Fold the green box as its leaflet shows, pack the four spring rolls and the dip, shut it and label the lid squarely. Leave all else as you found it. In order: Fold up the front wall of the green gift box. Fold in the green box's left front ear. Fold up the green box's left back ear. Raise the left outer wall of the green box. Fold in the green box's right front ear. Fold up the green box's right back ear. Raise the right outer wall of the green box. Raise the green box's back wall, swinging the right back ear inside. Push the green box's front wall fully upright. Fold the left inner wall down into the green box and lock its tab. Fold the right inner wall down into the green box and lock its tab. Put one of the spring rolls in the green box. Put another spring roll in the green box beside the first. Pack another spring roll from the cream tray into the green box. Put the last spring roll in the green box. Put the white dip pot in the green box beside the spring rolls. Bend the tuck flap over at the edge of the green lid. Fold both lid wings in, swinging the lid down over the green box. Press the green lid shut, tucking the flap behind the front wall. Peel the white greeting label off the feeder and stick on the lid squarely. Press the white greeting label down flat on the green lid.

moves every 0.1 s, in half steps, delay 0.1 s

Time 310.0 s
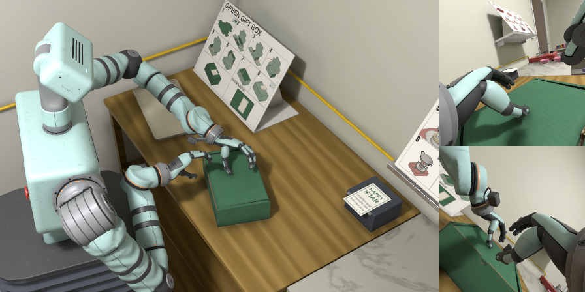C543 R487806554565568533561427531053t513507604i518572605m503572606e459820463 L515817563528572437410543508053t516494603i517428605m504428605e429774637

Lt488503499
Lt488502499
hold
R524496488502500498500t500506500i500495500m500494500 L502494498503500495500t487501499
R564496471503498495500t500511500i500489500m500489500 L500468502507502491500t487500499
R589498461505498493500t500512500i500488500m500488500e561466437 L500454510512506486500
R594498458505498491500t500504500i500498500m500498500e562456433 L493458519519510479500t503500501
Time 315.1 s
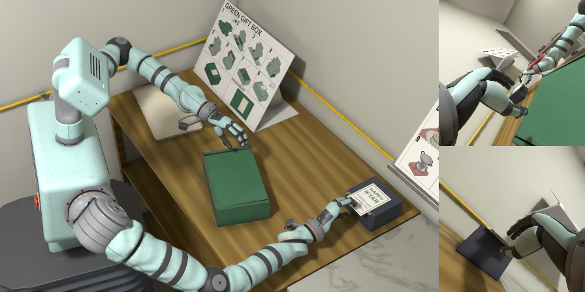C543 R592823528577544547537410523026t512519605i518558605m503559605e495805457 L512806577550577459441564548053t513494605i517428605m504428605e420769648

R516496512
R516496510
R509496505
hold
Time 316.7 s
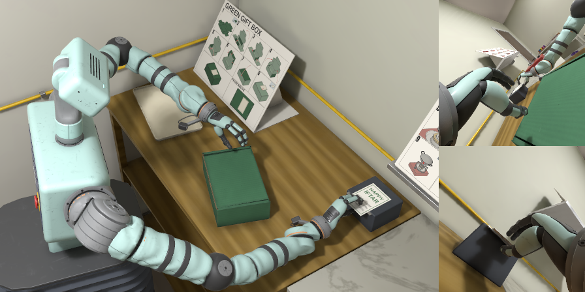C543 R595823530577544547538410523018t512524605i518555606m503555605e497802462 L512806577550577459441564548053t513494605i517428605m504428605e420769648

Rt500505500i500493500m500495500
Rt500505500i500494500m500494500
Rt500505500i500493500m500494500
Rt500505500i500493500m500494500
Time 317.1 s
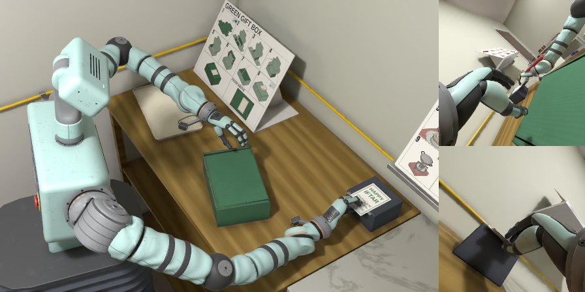C543 R595823530577544547538410523006t513529605i518548606m503549606e497802462 L512806577550577459441564548053t513494605i517428605m504428605e420769648

Rt500505500m500494500
Rt500506500
Rt501505498i499495498m500499498
Rt501510496i499493498m500498498
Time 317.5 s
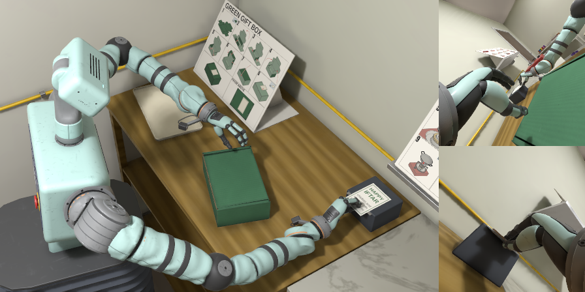C543 R595822530577544547537410523000t512532606i518544606m503545606e497802461 L512806577550576459441564548053t513494605i517428605m504428605e420769648

Rt501512494i499491496m501497497
Rt501511495i499492497
Rt501509496i499491496m500496498
R496498499500500500500
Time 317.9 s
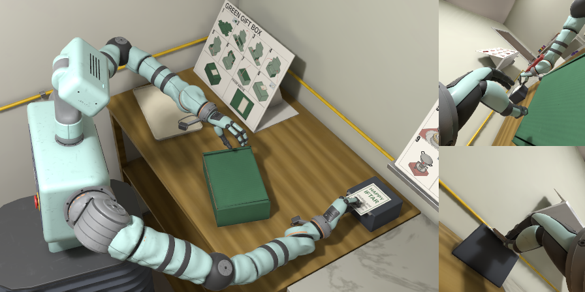C543 R595822530577544547537410523000t513534604i517544606m504545605e497802462 L512806577550577459441564548053t513494605i517428605m504428605e420769648

Rt501509497
hold
hold
R491492493
R484484490
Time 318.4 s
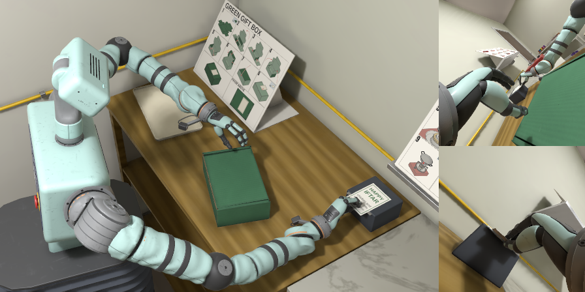C543 R595822530577544547537410523000t512534604i517544606m503545605e497803461 L512806577550577459441564548053t513494605i517428605m504428605e420769648

R475472484
R464456478
R457436475
R453420473
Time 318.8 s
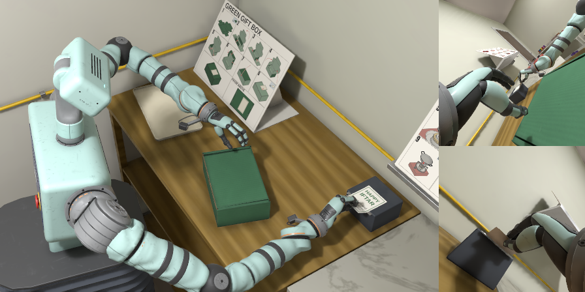C543 R590816527577544547538410523000t513535604i517543605m503544605e492808451 L512805577550576459441564548053t513494605i517428605m504428605e419769648

R440416479502502498500
R427426490500506498500e493482434
R410454505498510500500e490490451
R397478517500512500500e477518482
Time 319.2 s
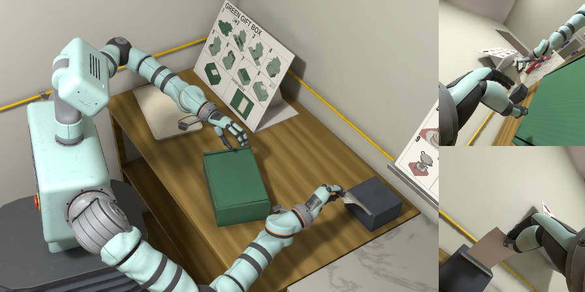C543 R576800523578544544538410521000t513535604i517543605m503544605e488808439 L512806577550577459441564548053t513494605i517428605m504428605e420769648

R394490523500514500500e466536504
R395492527500516500500e463544520
R393492530500516498500e459550533
R393494528500516498500e454552542
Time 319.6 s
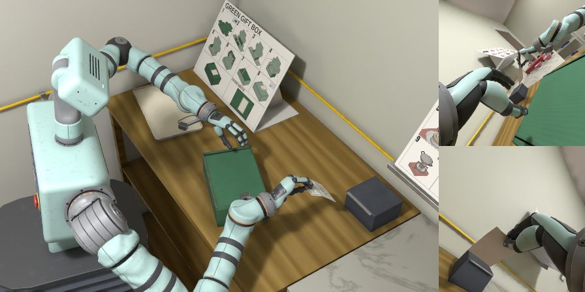C543 R553797528582544536540410517000t513535604i517543605m503544605e479817442 L512806577550576459441564548053t513494605i517428605m504428605e420769648

R395492527500516500500e452552551
R395492527500516500500e447548557
R393492528500516498500e443544562
R393492530500516498500e440538565
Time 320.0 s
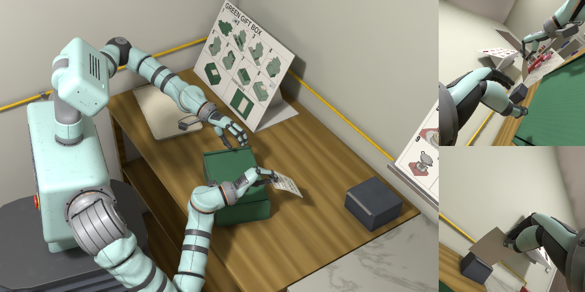C543 R530796534586544526542410513000t513535604i517543605m503544605e468827453 L512806577550577459441564548053t513494605i517428605m504428605e420769648

R399496539500514500500e441532574
R411500553502512500500e449522581
R437508575502508500500e466508587
R465512585500504498500e483496582
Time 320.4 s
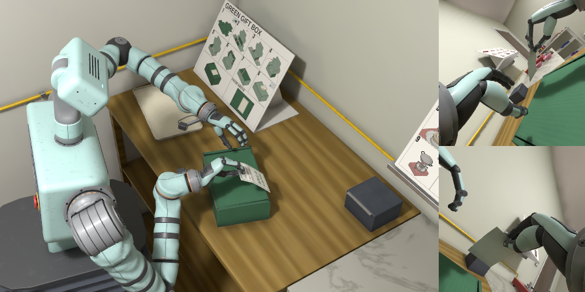C543 R509797547588544518543410508000t513535604i517543605m503544605e457832470 L512806577550576459441564548053t513494605i517428605m504428605e420769647

R483508556e494494550
R493500517
Rt500508497
hold
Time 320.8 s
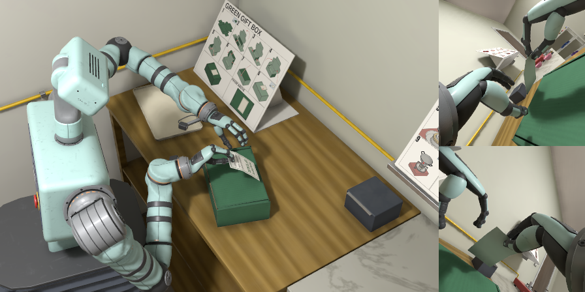C543 R507798554589543517543410508000t513535604i517543605m503544605e456832476 L512806577550576459441564548053t513494605i517428605m504428605e420769647

hold
hold
R502500500
hold
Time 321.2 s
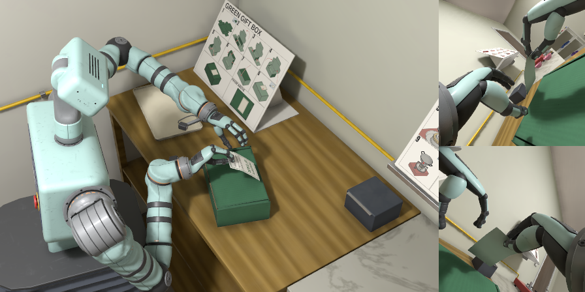C543 R507798554588543517543410508000t512534604i517543605m503544605e456832476 L512806577550576459441564548053t513494605i517428605m504428605e420769647

R501498496
hold
hold
hold
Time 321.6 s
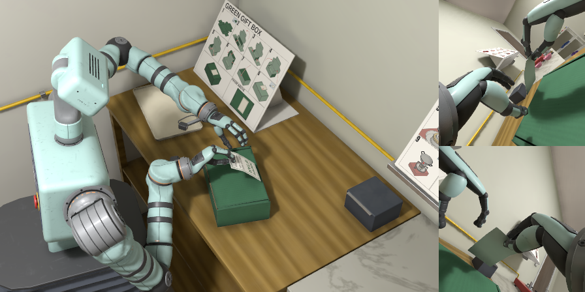C543 R508798554588543517543410508000t512534604i517543605m503544605e456832476 L512806577550576459441564548053t513494605i517428605m504428605e420769647

R494508499
R492518499500502500500
R491520497
R493520497t500509497i500493498 L499498494
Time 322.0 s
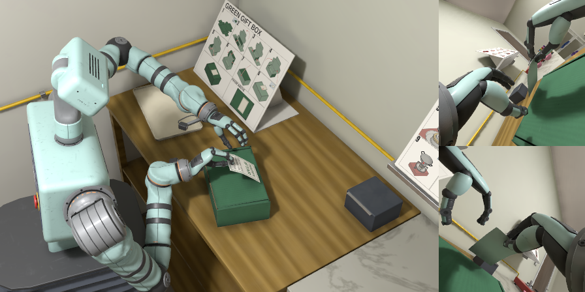C543 R507802554589543516543410508000t512534604i517543605m503544605e454832475 L512806577550576459441564548053t513494605i517428605m504428605e420769647

R495522497 L501500482
R495522497 L505504469
R491524495 L506508461
R485530494 L506508461
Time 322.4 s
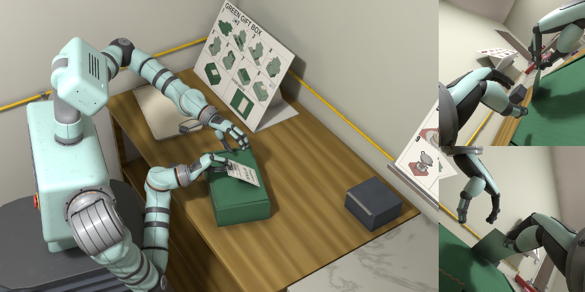C543 R505807554589543516543410508000t512534604i518542605m503544605e452833473 L513807572550576459441564548053t513494605i517428605m504428605e424770646

R481532495 L506506461
R481532495 L504504463
R483532495e490504491 L502502477
R485530494e495502493
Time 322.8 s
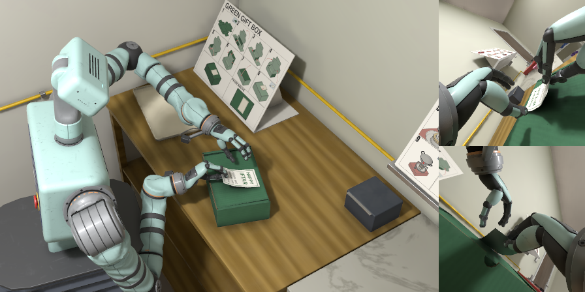C543 R502815553589543516543410508000t512534604i518542605m503544605e449834471 L514809565550576459441564548053t513494605i517428605m504428605e429771644

R491518495
L498496498
hold
R500498498
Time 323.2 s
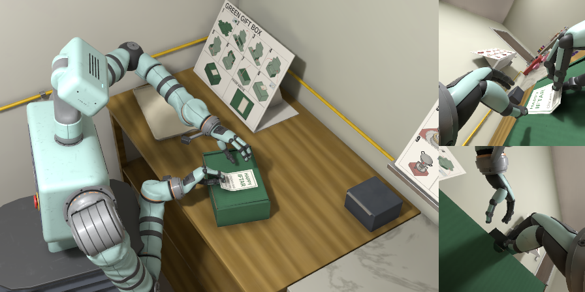C543 R501818553589543516543410508000t512534604i518542605m503544605e448835470 L514809565550576459441564548053t513494605i517428605m504428605e429771644

hold
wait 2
L499496496
hold
hold
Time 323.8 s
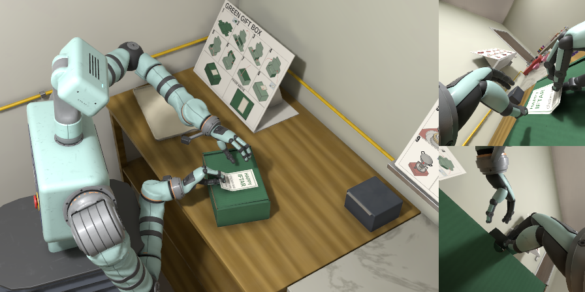C543 R501818553589543516543410508000t512534604i518542605m503544605e448835470 L515809565550576459441564548053t513494605i517428605m504428605e429771644

hold
L512500472
L524504447
L525514443e553508467
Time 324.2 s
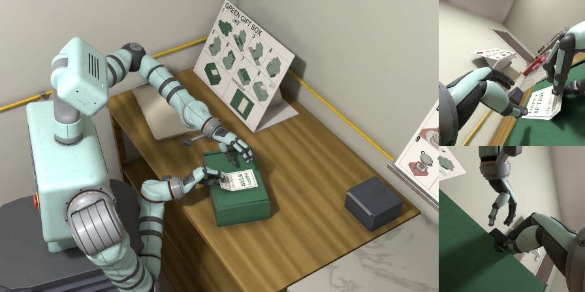C543 R501818553589543516543410508000t512534604i518542605m503544605e448835470 L517810559550576459441565548053t513494605i517428605m504428605e434772641

L521524454
L510520474
L501514492
L498508498
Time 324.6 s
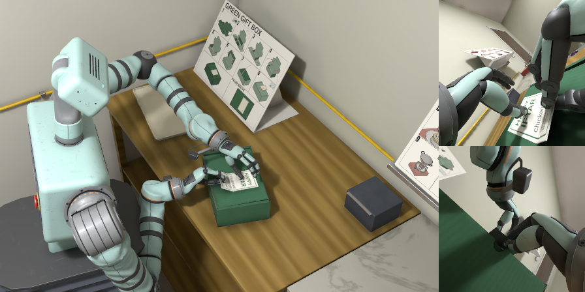C543 R501818553589543516543410508000t512534604i518542605m503544605e448834470 L520814553550576459441564548052t513493605i517428605m504428605e440775636

L498510498
Rt501511496i499495498m501498499 L500512498
L502514498t500504500
L502512498t500507500
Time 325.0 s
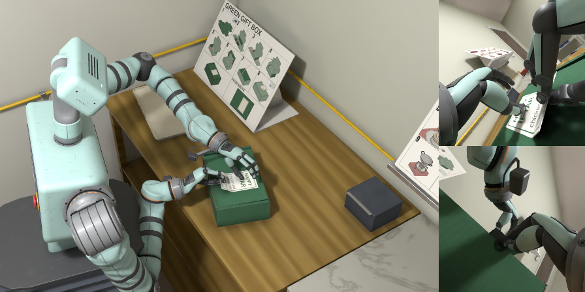C543 R501818553589543516543410508000t512534604i517542605m504543605e448834470 L520816554550577459440564548045t513486604i517428605m504428605e439777636

Lt500511500
Lt499514500
Lt499516500
Rt501508497i500496498m500499499 Lt499517500
Rt500503499i500499500m500499500 Lt499519500
Rt500499500i500501500m500501500 Lt499520500
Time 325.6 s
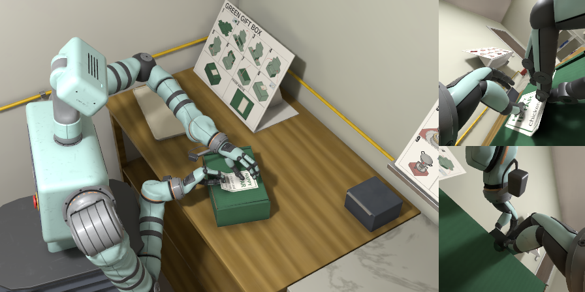C543 R501818553589543516543410508000t512533604i517542605m504543604e448834470 L520816554550577459440564548045t513486604i517428605m504428605e439777636

R498496498t500499500i500502501m500502500 Lt499521500
Rt500498500i500502501m500503500 Lt499522499
Rt500498500i500504501m500503500 L500510498t499524498
Rt500495499i499508500m500506500 Lt499525498
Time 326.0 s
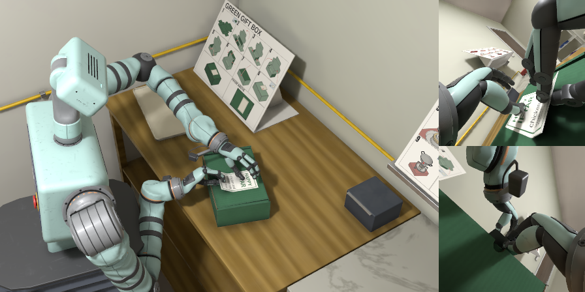C543 R501818553589543516543410508001t511530605i517543606m504545604e448834470 L520816553550577459441564548046t513486604i517428605m504428605e439777636

Rt501491500i500514501m500508501 Lt499526497
Rt501491499i500510500 Lt499526497
Rt502492500i501506500 Lt499526496
Rt501492500i501501499m500502500 Lt499527496
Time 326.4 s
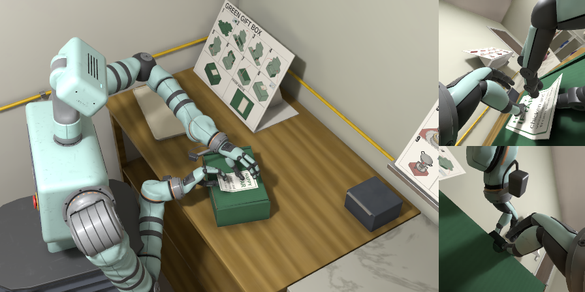C543 R501818553589543516543410508015t512526604i517554606m504553605e448834470 L520815553550577459441564548047t513488605i517428605m504428605e440776636

Rt501492500
R498500500500500500500t501491501 Lt500525496
Lt500524496
R498500500t501490501 Lt501522496
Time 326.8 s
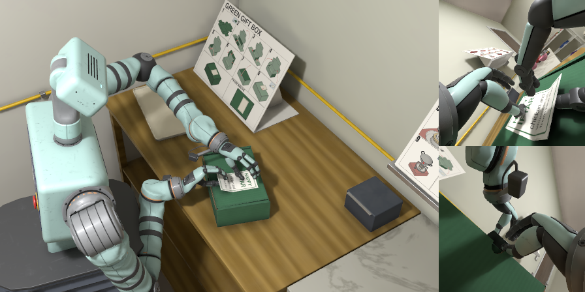C543 R501817553588544516543410507017t513525603i518555605m504554605e448834470 L520815553550577460441564548048t513488604i517428605m504428605e440777636

R498500500 Lt501519497
Lt502517498
R498498500t501491501 Lt502516498
R498496500
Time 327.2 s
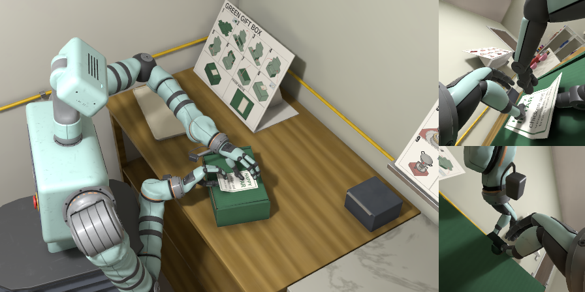C543 R501817553588544516543410508019t512523604i518555605m504554605e448834470 L520816553550577460440564548048t513488602i517428605m504428605e439777636

R498496500
R498494500
R498492500
Rt502496501
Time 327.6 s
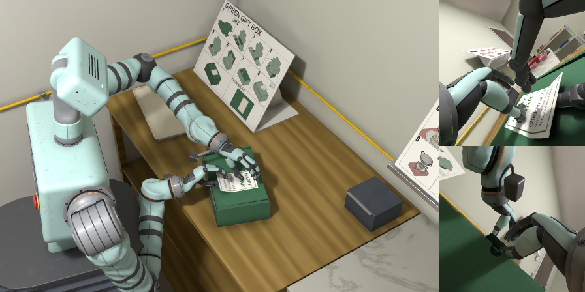C543 R501816553588544516543410508023t512519604i518555605m504554605e449834471 L520816553550577460441564548048t514488601i517428605m504428605e439777636

R498496498t502498501
Rt502500501
Rt501501500
R500498500t500502500
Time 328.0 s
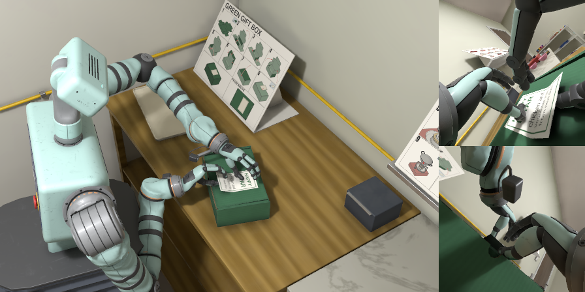C543 R501816553589544516543410508025t514517605i518555605m504554605e448834470 L520816553550577460441564548048t513488601i517428605m504428605e439777636

R498498500t499504499
R489496498t499506499
R479496493
R472498492
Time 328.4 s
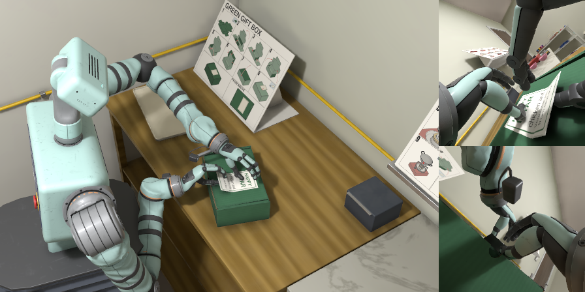C543 R499816553589544516543410508020t513521604i518555605m504554605e447835470 L520816553550577460441564548048t514488601i517428605m504428605e439777636

R473498494
R477496496499496504500
R483492495497488509500
R493488497496480513500
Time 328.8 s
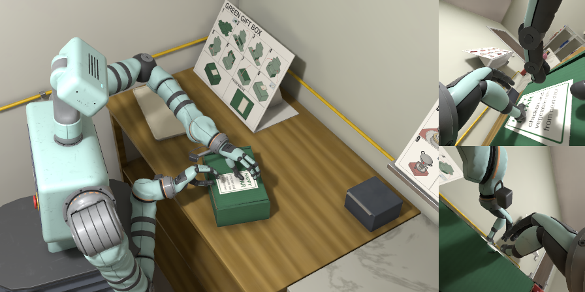C543 R494815552587546518545411509018t513523604i518555605m504554605e445835468 L520816553550577460441564548048t514488601i517428605m504428605e439777636

R506488499494476515500e530498475
R510486500492474515500e536494474
R512484500493472517500e534492474
R510484500495472517500e535492476
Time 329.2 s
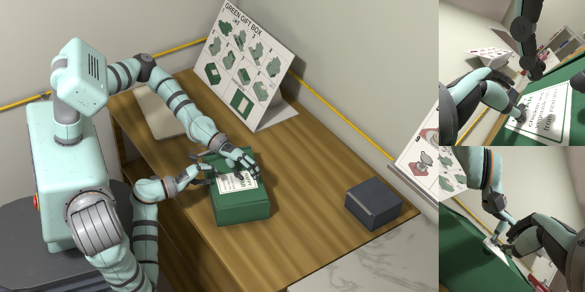C543 R495813552577556531552417523018t513523604i518555605m504554605e451834462 L520816553550577460441564548048t514489601i517428605m504428605e440777636

R508486499494476515500e533492480
R506490499497486509500
hold
hold
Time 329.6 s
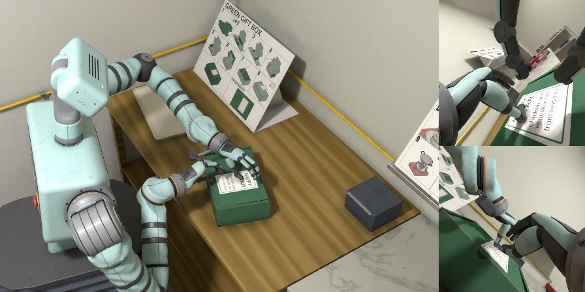C543 R496811552566564540555423533018t513523604i518555605m504554605e456833460 L520816553550577460441564548049t514489601i517428605m504428605e440777636

R500498498500500500500
hold
hold
R514498502
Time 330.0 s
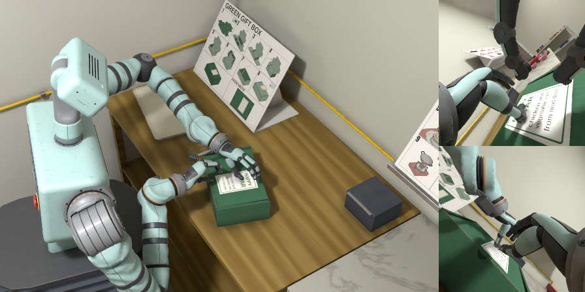C543 R496811552566564540555423533018t513523604i518555605m504554605e456833459 L520816553550577460441564548049t514489601i517428605m504428605e440777636

R529500505
R534502507
R532502507
R525512504
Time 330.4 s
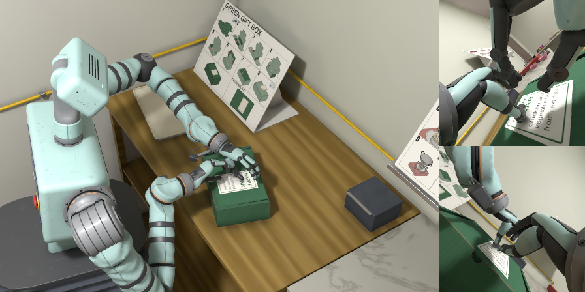C543 R503812554566564540555423533018t513523604i518555605m504554605e460832460 L520816553550577460441564548049t514489601i517428605m504428605e440777636

R516522501
R508520501 Lt501515499
R502514500
R500512500e505498495
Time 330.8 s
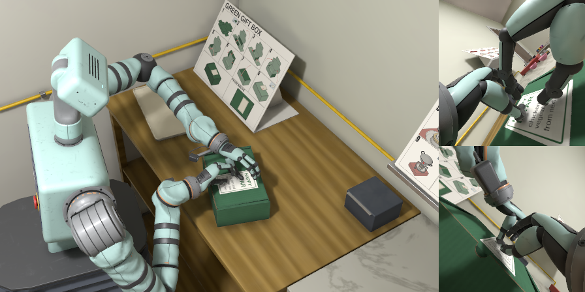C543 R506817554566564540555423533018t513523604i518555605m504554605e460832459 L520816553550577460441564548049t514489601i517428605m504428605e440777636

R498510498 Lt500515500
R491504497
R483502497t499498501
R479500497
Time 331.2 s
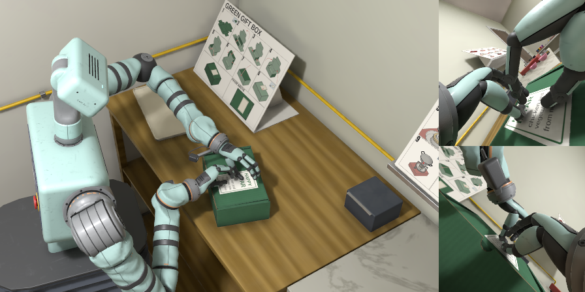C543 R503818554566564540555423533014t513528603i518555605m504554605e459832458 L520816553550577460441564548049t513489601i517428605m504428605e440777636

R481500497t499496502
R489504498t499495502
R496508499t500494501
Rt500492501 L504500499
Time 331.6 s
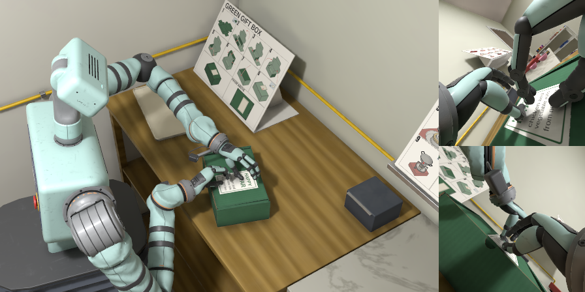C543 R502819553566564540555423532012t513530604i518555605m504554605e457832457 L520816553550577460441564548049t513489601i517428605m504428605e440777636

Rt500490502 L514496502t501515499
Rt500488502 L523496502
Rt500487502 L529500503t498511499
Rt500486502 L533502503t495508500
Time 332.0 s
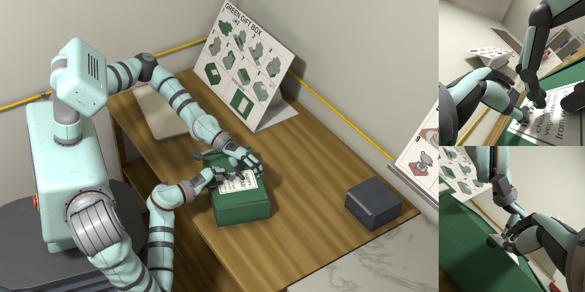C543 R502819553566564540555423532012t512530603i518555605m504554605e457832457 L524815554549577459440564548057t518497601i517428605m504428605e442776635

Rt500485502 L531504501t494507500
Rt500484503 L520506501t493506500
Rt500483503 L508508501t493506499
R504498501t500482503 L500506500t492506499
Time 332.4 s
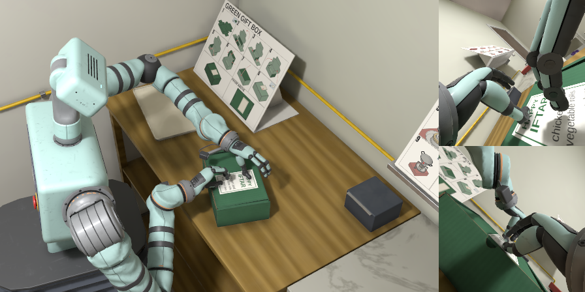C543 R501819553566564540555423532013t512529603i518555605m504554605e457832457 L528815554549577459440564548056t517497601i517428605m504428605e444776633

R509494503t500482502 L496504499t492507499
Rt500482502 L498502498t492507500
hold
Lt493507500
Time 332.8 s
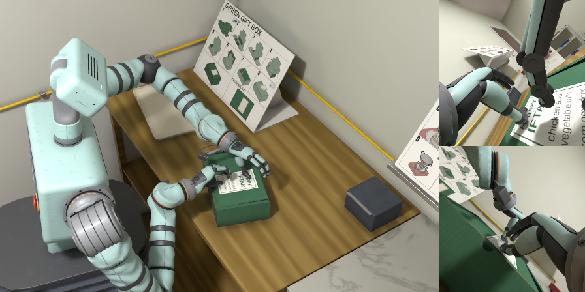C543 R502817554566564540555423532018t513523605i518555605m504554605e458832458 L527815553550577459440564548055t514496601i517428605m504428605e444776633

hold
R504500499t499483501i500503500m500503500 L500498502t493509499i500498500m500497500
R504476499t500476499i500508500m500509500 L500468502
R504450499t499470497i500514500m500514500e515494516 L499436504
R506438489498498500500t499469494i500517500m500517500e524490508 L482434523502500500500t501498502
